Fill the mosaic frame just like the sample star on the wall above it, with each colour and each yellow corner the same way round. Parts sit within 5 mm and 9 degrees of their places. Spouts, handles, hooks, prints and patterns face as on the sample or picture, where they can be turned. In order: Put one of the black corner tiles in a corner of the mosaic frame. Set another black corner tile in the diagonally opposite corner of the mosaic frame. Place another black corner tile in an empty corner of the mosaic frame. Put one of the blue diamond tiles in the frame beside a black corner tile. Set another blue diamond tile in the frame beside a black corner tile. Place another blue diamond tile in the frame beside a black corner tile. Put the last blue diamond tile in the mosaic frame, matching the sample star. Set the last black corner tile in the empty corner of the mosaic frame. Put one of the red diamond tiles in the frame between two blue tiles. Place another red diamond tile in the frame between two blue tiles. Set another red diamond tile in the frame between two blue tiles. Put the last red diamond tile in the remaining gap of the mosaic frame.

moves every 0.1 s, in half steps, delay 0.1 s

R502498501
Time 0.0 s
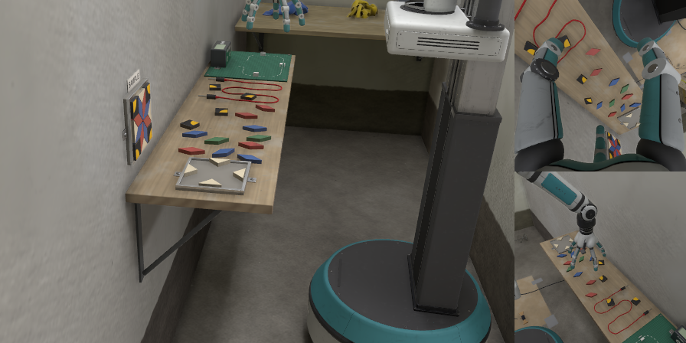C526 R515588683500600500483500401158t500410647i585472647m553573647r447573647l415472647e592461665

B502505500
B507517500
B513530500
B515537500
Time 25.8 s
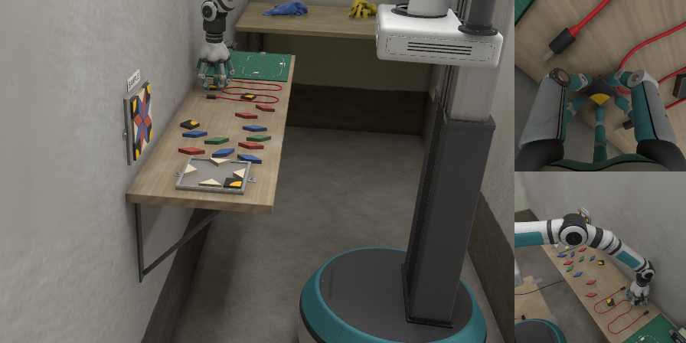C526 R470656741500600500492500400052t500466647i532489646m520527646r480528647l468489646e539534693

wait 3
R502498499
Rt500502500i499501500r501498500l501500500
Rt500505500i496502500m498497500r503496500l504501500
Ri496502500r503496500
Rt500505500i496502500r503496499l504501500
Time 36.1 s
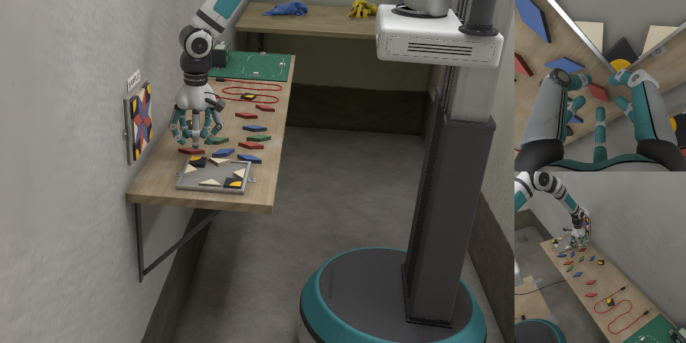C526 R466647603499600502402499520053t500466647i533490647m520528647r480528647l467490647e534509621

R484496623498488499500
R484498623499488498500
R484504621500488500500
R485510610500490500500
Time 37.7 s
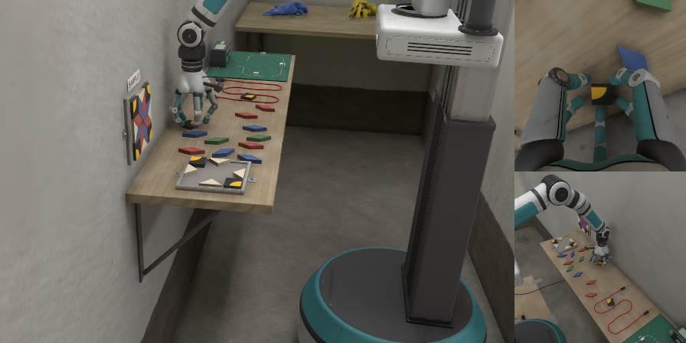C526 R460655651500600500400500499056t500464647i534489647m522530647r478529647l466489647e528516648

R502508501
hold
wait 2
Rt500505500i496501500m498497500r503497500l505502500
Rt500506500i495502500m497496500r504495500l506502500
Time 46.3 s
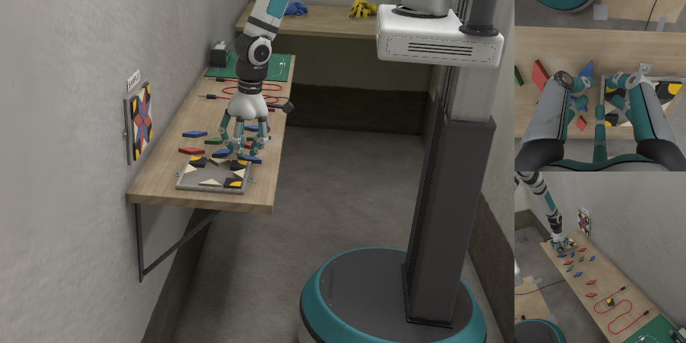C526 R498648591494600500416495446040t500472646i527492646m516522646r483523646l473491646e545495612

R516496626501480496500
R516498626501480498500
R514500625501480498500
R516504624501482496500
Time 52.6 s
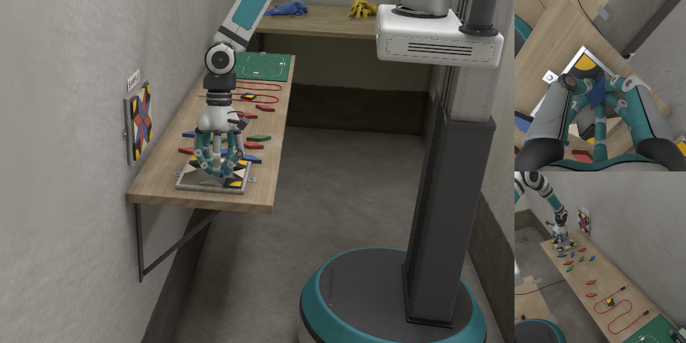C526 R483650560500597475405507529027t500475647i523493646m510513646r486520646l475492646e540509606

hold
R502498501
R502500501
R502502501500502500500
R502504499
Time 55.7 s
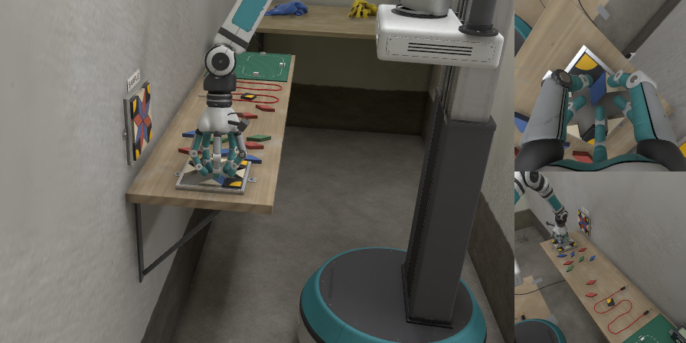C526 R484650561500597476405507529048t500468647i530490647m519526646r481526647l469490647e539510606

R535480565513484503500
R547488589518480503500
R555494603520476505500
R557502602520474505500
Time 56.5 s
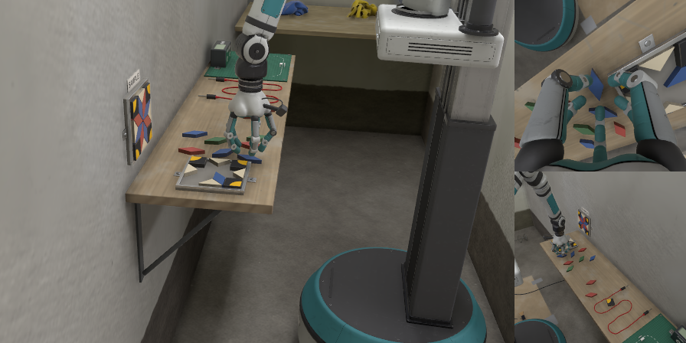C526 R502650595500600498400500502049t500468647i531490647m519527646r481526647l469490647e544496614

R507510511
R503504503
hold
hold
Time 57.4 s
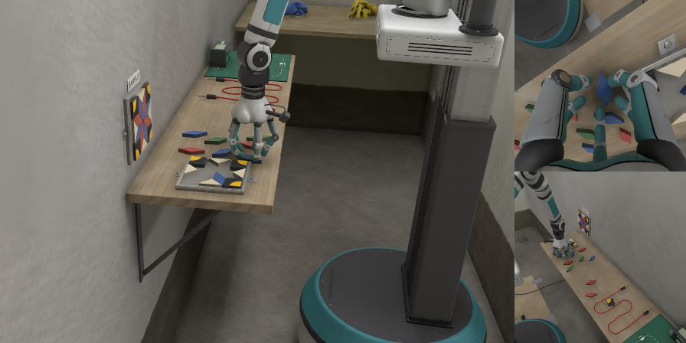C526 R502655597500600500400500500049t500468647i531490647m519527646r481526647l469490647e542499614

R502506501
R502502501
hold
hold
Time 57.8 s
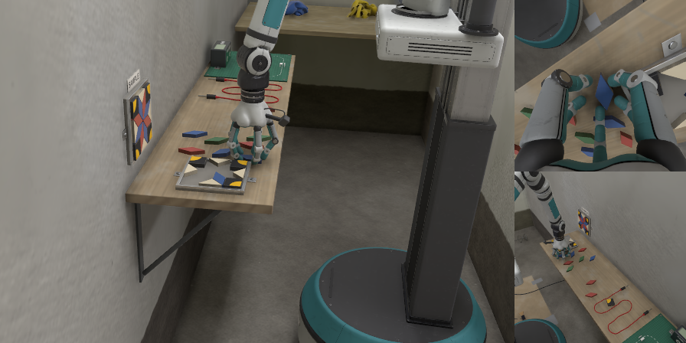C526 R502657597500600500400500500049t500468647i531490647m519527646r481526647l469490647e541501613

Rt500504500i497501500m498498500r503497500l504501500
Rt500506500i495502500m497496500r503496500l505502500
Rr503496500l505502500
Rt500506500i495502500m497496500r503496500l505502500
Rt500506500i495502500m497496500r503496500l505502500
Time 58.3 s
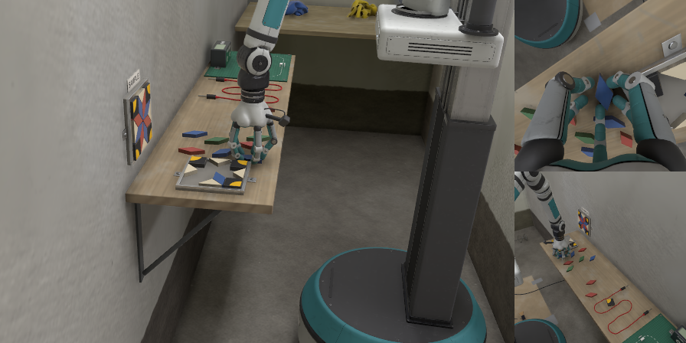C526 R503657597500600500400500500040t500473647i527491647m517524646r483523647l473491647e541501613

Rt500506500i495502500m497496500r504496500l505502500
Rt500501500i499500500m501500500r501499500l506502500
Rt500500499m500500499l506502499
Rl506502499
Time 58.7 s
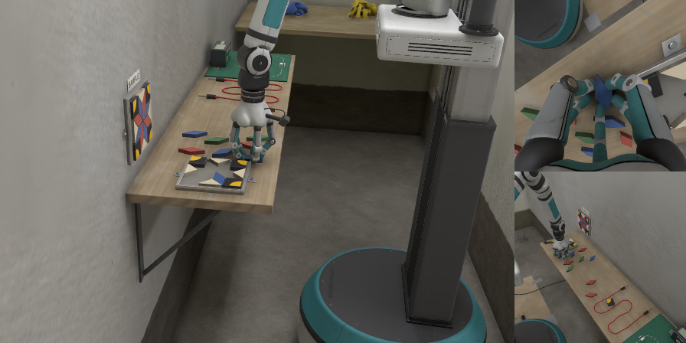C526 R503656597500600500400500500034t500477648i525492648m516522647r485520648l478493647e541500613

Rl505501500
Rl504501500
Rl505501500
Rt500501500i497501499r502498499l502501499
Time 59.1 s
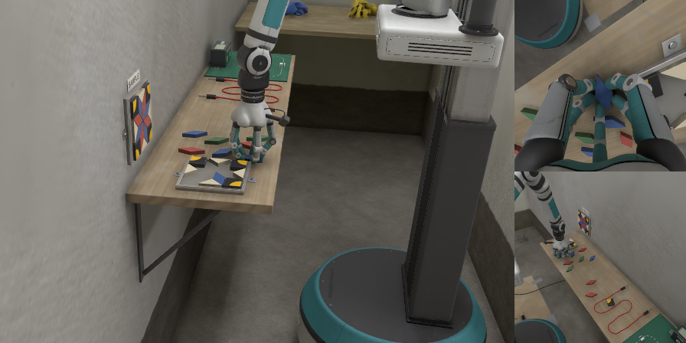C526 R503657597500600500400500500035t500476647i525492647m516522646r485520647l484495647e541501613

Rt500505498i492502497m496495498r505494497l506502497
Ri491502496r505493496l506502496
Rr504495497
hold
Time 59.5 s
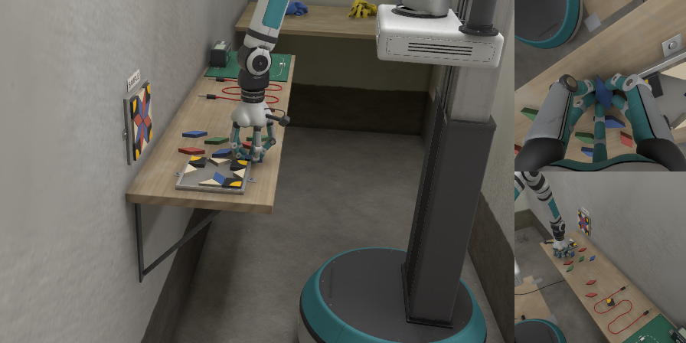C526 R503657597500600500400500500031t500478646i525493647m516522646r486517646l485496647e541501613

Rm495494497r504499499
Rl505501497
R502492501
R502482501
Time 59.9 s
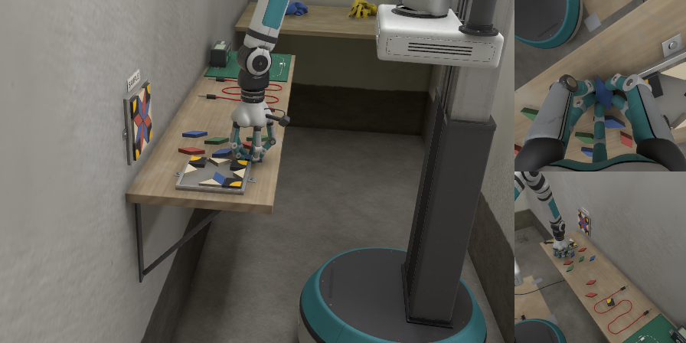C526 R503657597500600500400500500031t500478646i524493647m516522647r486517646l486495646e541501613

R499472498502496499500
R495466491501492496500
R487464477502484491500
R479470460503472487500m496494497r505500499l504502498
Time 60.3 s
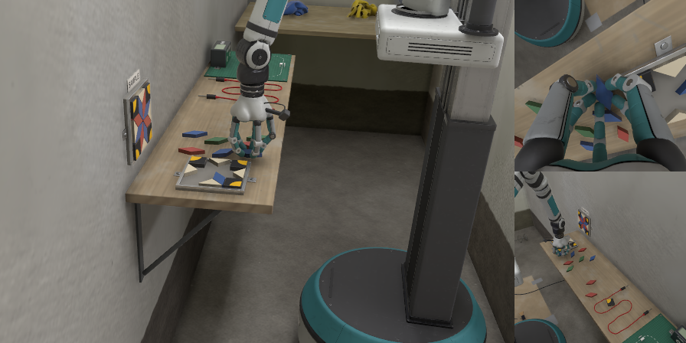C526 R502652596501600500400501497031t500478646i524493647m516522647r486517646l486495646e543497614

R471480446501460481500
R465490435500452477500
R463498435498454478500
R467504441496458478500
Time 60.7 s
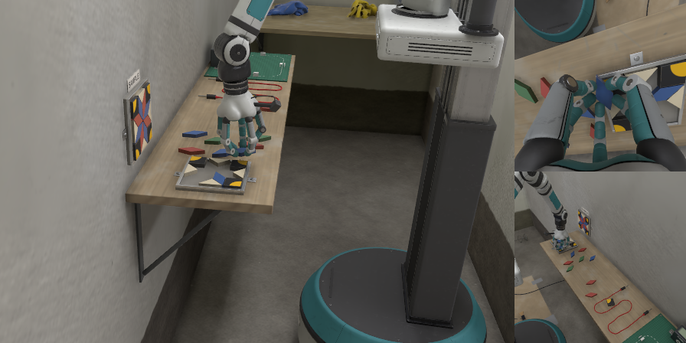C526 R496647585514599504406514470031t500478646i524493647m517522647r486518646l486495646e541503609

R475506455495468483500
R486508471497478488500
R494506485498488494500
R499504496i492501497m494494497l503501499
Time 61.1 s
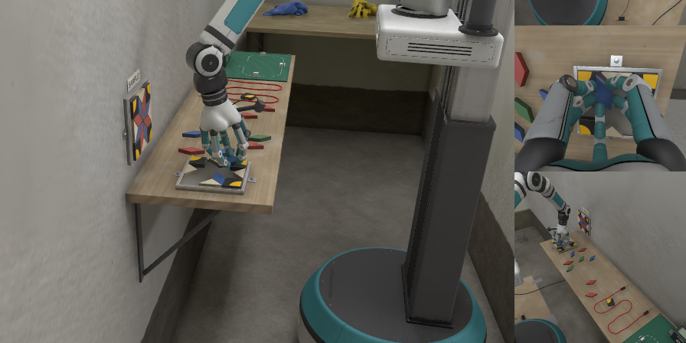C526 R490649575526596506419525448031t500478646i524493647m517522647r487518646l486495646e538515604

hold
hold
hold
R502498501500500508500
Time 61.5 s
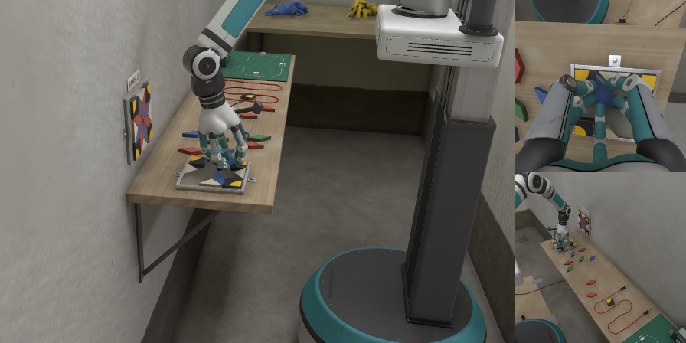C526 R490650574527596507420526446031t500478646i524493647m517522647r486518646l486495646e537517604

R504498501502500514500
R506498500502500514500
R504502501501502512500
R502506501
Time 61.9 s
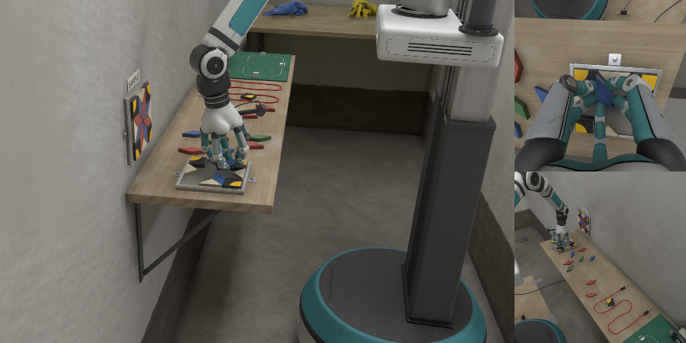C526 R490650574519598508418520446031t500478646i524493647m517522647r486518646l486495646e539514603

R502508501501500502500
R502506501
R502504499
hold
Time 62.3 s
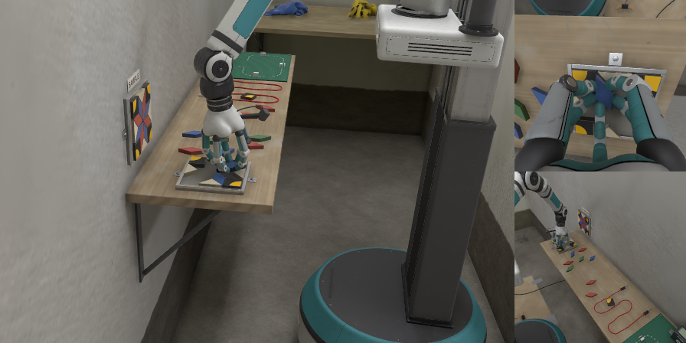C526 R490652574517598508417518447031t500478646i524493647m517522647r486518646l486495646e539514603

R502500501
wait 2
Rt500498500i501500500m501501500r499501500l499500500
hold
Ri501499500m501501500
Rt500498500i501499500m501501500r500502500l499499500
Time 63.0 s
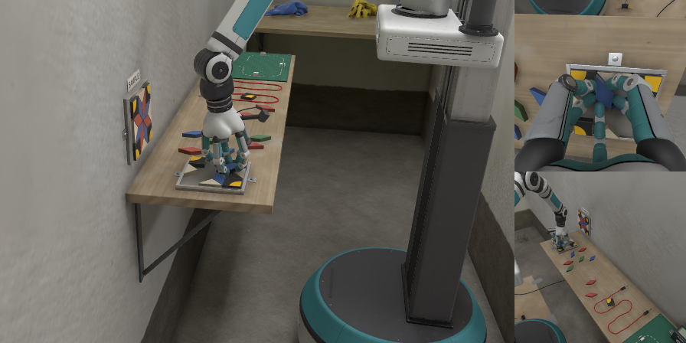C526 R490652574517598508417518447034t500477646i526493647m518523647r485518646l485495646e539515602

Rt500498500m500502500
Rt500498500i501499500l499500500
Rt500498500i501499500m501501500r499501500l498500500
Rt500498500i501499500m501501500r499501500
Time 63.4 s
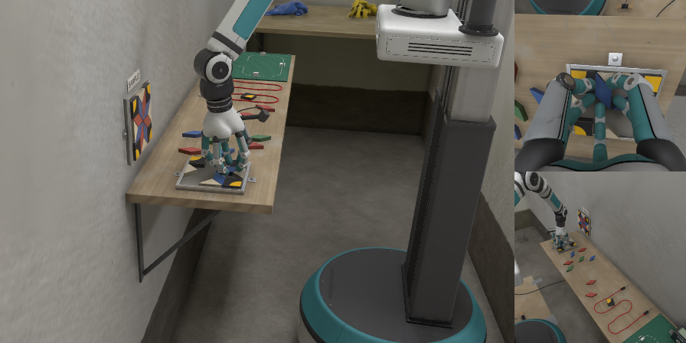C526 R490652574517598508417518447038t500474646i527491647m518525647r485520646l484495646e539515602

Rt500498500r499501500
Rt500498500i501500500m501501500r499501500l499500500
Rt500498500i501500500m501501500r499501500l499500500
Rt500498500i501500500m501501500r499501500l499500500
Ri500500499m498498499r499502500l490497500
R502492501
R501484504t500500501m498497500
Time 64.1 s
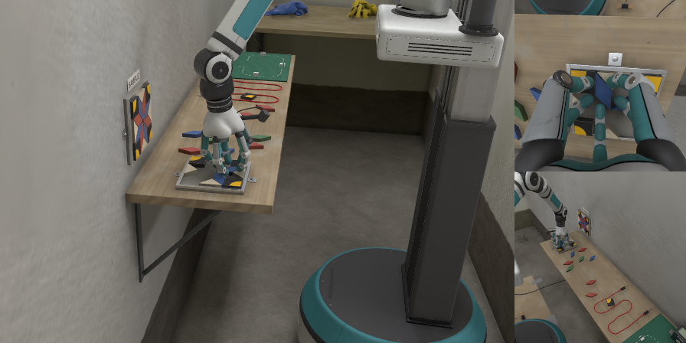C526 R490652574517598508417518447043t500470646i528491647m519526647r484522646l479493646e539515602

R499480513498496501500
R499478525497492503500
R494480545495486505500
R489484565492478508500
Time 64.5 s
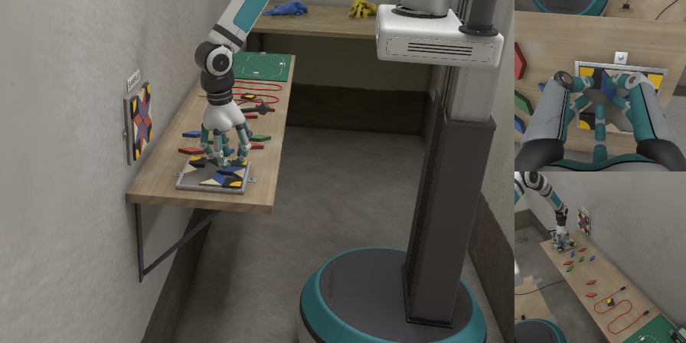C526 R489649577515599507419516443042t500470647i528491646m517523647r483523646l473491646e540511604

R488492584491472511500
R486498593491468513500
R487506587491470513500
R489512574493474512500
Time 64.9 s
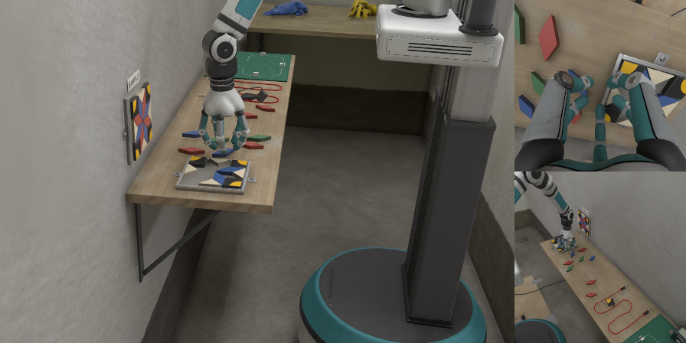C526 R486648595506600503432506426042t500471647i528491646m517523647r483523646l473491646e539503614

R494516552496482509500
R498516532499488504500
R500512516
R502506506
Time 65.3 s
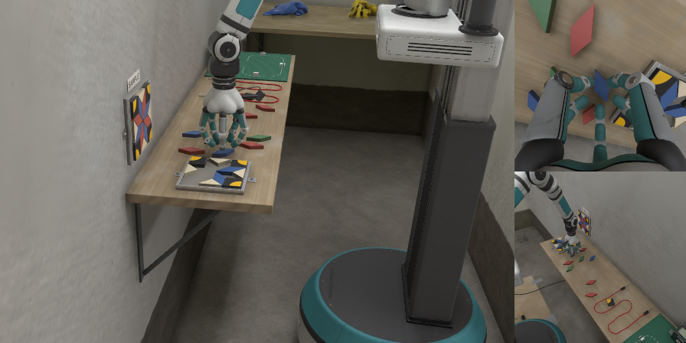C526 R484651605500600500442500419042t500470647i528491646m517523647r483523646l473491646e537502621

hold
hold
hold
R501506502
R500512500
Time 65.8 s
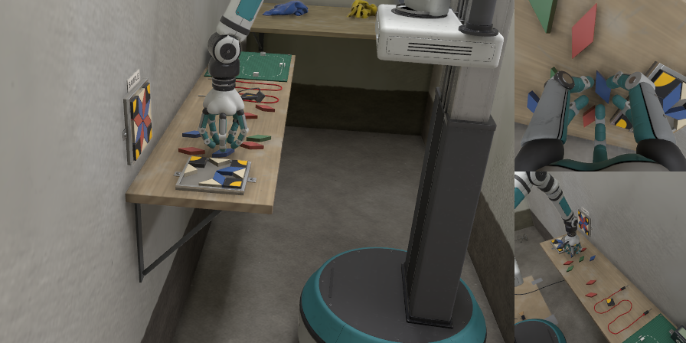C526 R484652605500600500442500419042t500471647i528491646m517523647r483523646l473491646e537503621

R500516500
R502514499
R502510501
R501506502
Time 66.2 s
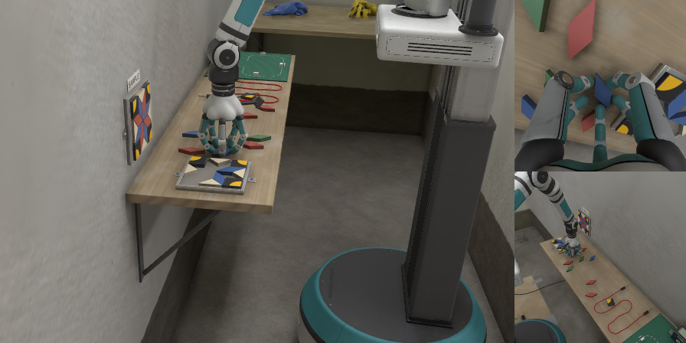C526 R484656605500600500442501419042t500471647i528491646m517523647r483523646l473491646e535506620

hold
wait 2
Rt500505500i498501501m497497500r502498501l502501501
Rt500506500i496501501m497496500r502497501l504501501
Rt500506500i496501500m497496500r503496500l504501500
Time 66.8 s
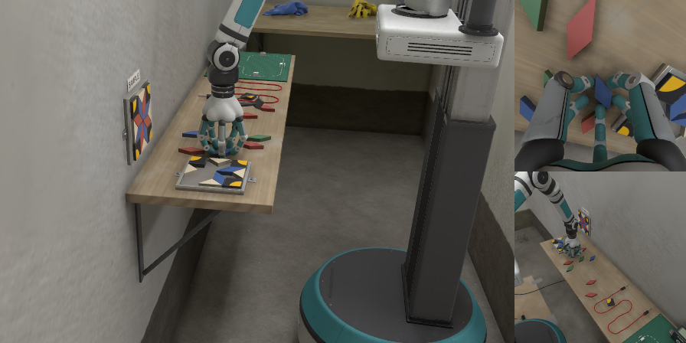C526 R484657605500600500442500419040t500472647i527491646m517523647r483523647l473491646e535507620

Rt500506500i494502500m496495500r504495500l506502500
Rt500501499i499500499m500500499r501499499l506502499
Rm500500499l505502500
Rl505502500
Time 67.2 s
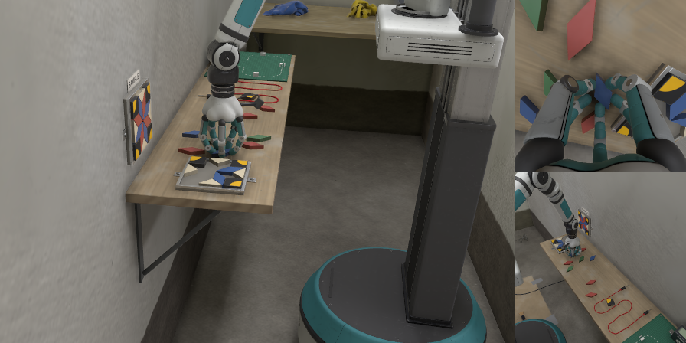C526 R484656605500600500442500419033t500476648i525492648m515521648r485520648l479493647e535507620

Rl505501500
Rl506501500
Rl506502500
Rt500502499i497501499m498497499r502498499l503501498
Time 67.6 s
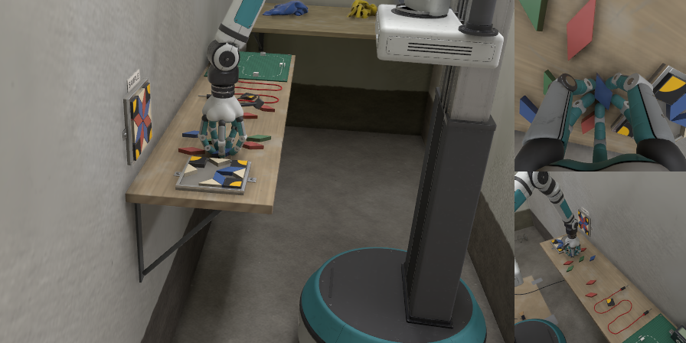C526 R484657605500600500442500419035t500476647i526492647m516521647r485520647l484495647e535507620

Rt500505498i492502497m495494497r505495497l506502496
Rl506502495
Ri493502497r503496498
Rm495494497r503498499
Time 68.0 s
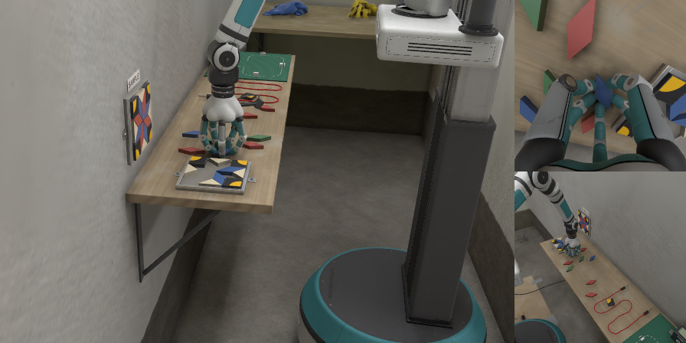C526 R484657605500600500442500419031t500477646i525492647m516521647r486518646l485495647e535507620

hold
Ri493501497
R502492501
R502482501
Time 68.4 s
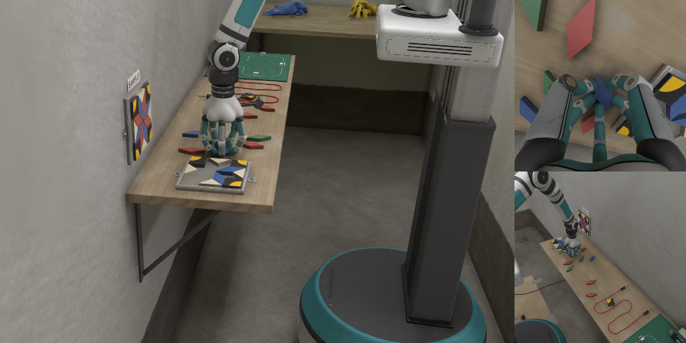C526 R484657605500600500442500419031t500478646i525493647m516521647r486517646l485495646e535507620

R501470498501494502500
R500462492501488502500r504499499l505501498
R498464484502478501500
R495470474505464503500
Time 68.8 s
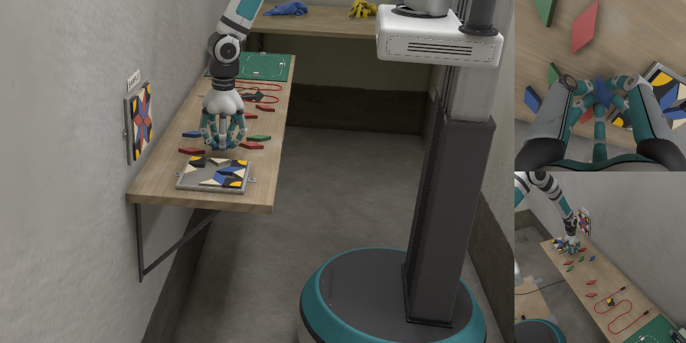C526 R484650603499600501447500415031t500478646i525493647m516521647r486518646l485495646e537503620

R494480464509450502500
R492486457511440503500
R491492453511434503500
R491496451511434501500
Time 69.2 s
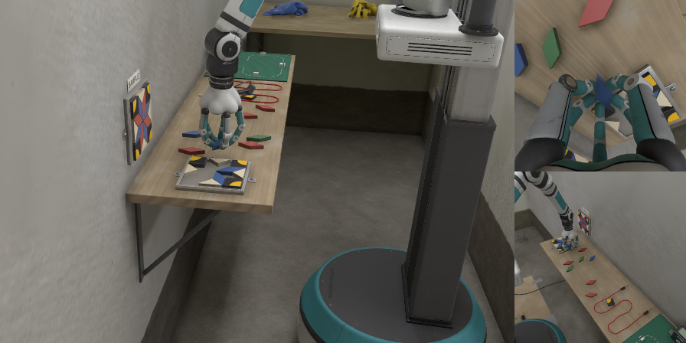C526 R481647595496600507484506402031t500478646i525492647m516521647r486518646l485495646e540502615

R491500451512434499500
R491500453514436498500
R492502457514440498500
R493506460512446499500
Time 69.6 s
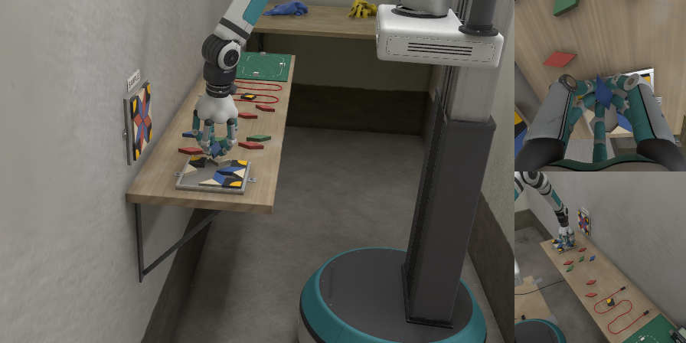C526 R479647585492599514532516407031t500478646i525492647m516521647r486518646l485495646e541505607

R495508468510456499500i492500497r504500499
R497510480506472498500
R499508490502486499500
R501504498500494500500
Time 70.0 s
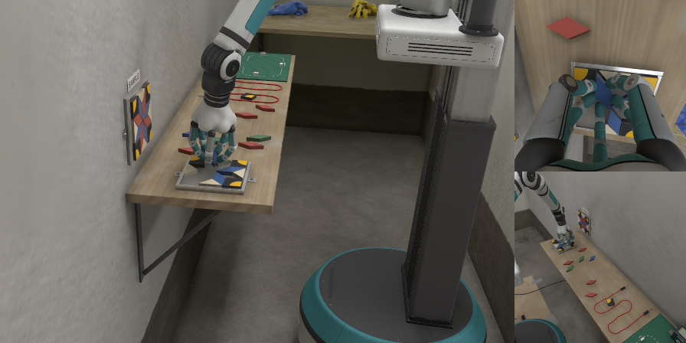C526 R477649578489598518557521420031t500478646i525492647m516521647r486518646l485495646e541510602

R500500500
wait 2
R502496501
hold
R502498501506502498500
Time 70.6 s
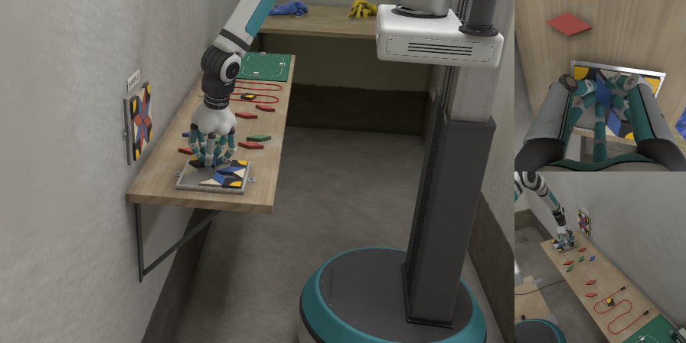C526 R477650578489598517558521421031t500478646i525492647m516521647r486518646l485495646e541511602

R502500501511504495500
R502504499511504495500
R502508499
R502506501
